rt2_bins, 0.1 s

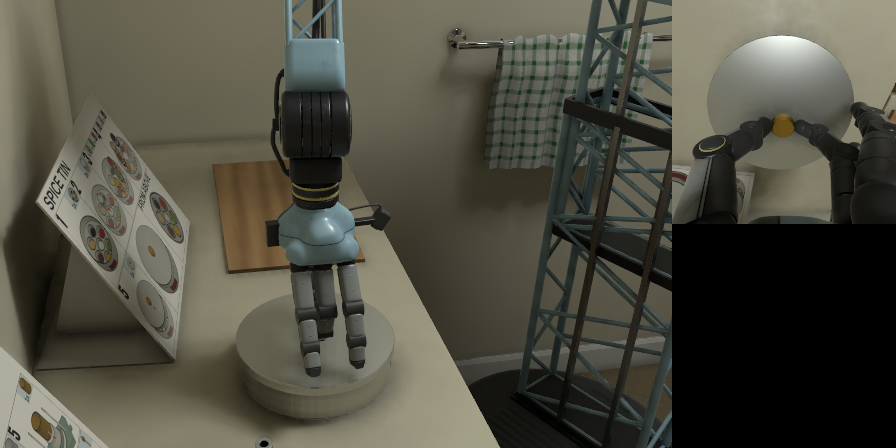R 701 2 90, 2 4 -100, 39 92 5, 28, tips 0 -28 175, 30 95 176, 0 23 177, -30 105 172. Camera 1235 704 711, -55 -69 -47, -78 62 2

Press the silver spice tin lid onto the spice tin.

0 128 128 128 128 128 128 233 128 128 128 128 128 128 128 128 128 128 128 128
